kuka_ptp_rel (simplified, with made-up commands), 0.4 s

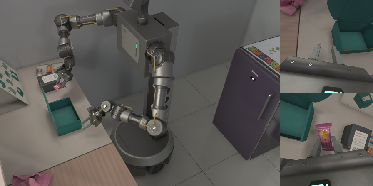R joints 81 34 -103 109 -72 -38 135, 546 -236 135, 43 -6 -90, 42 -87 26, 35. L joints 24 36 -56 115 -8 -61 59, 538 154 109, 73 -23 -64, -30 -95 0, 36. Torso joints 774. Base. Camera 854 1274 1457, -39 -61 -69, -86 51 3

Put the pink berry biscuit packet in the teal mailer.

R: PTP_REL {A1 -2.08, A2 -11.04, A3 4.58, A4 -9.88, A5 -0.17, A6 3.98, A7 12.67}
R: GRIP(33.3)
L: PTP_REL {A1 -0.06, A2 0.07, A3 0.00, A4 -0.06, A5 0.08, A6 0.16, A7 -0.03}
SET_torso({t1 0.8})
